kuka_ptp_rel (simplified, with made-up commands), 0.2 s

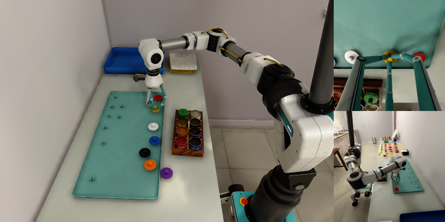R joints 106 68 -88 97 -89 93 -30, 567 -347 25, 0 0 -100, -50 -86 0, 9, tips 0 -8 198, 11 6 199, -10 6 199. Torso joints 168. Base. Camera 482 488 753, 2 -74 -67, -100 -3 0

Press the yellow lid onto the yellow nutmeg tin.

PTP_REL {A1 0.43, A2 -0.03, A3 0.26, A4 -0.05, A5 0.24, A6 0.63, A7 -0.01}
GRIP(20.5)
SET_thumb({thumb_x 0.0, thumb_y 4.8, thumb_z -2.1})
SET_index({index_x -7.2, index_y -4.0, index_z -4.3})
SET_middle({middle_x 6.9, middle_y -3.4, middle_z -4.3})
